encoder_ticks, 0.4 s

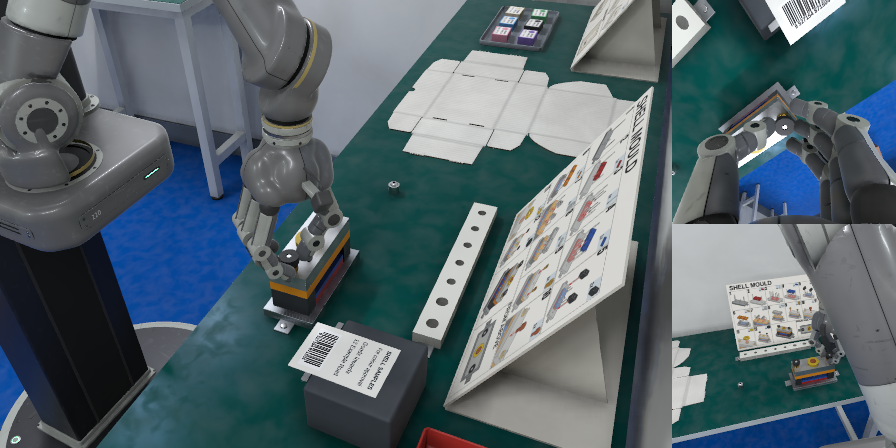R joints -62 26 -69 120 7 65 88, 483 12 115, -5 -6 -100, -59 -80 8, 22, tips 0 -23 175, 30 15 176, 0 23 178, -30 15 176. Torso joints 667. Camera 870 -525 670, -40 68 -61, 88 47 -5
1341,2346,1265,3413,2133,2788,3050,22,0,-23,175,30,15,176,0,23,178,-30,15,176,667

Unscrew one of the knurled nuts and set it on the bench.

1414,2225,1401,3453,2019,2672,2607,7,0,-13,172,30,15,176,0,15,176,-30,14,176,667
